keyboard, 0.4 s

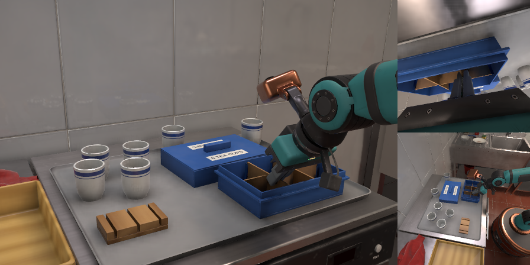R 152 310 698, -31 79 53, -87 0 -50, 2. Camera 1211, 0 30 95, 100 -2 0

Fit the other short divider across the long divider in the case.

> f3 s1 z14
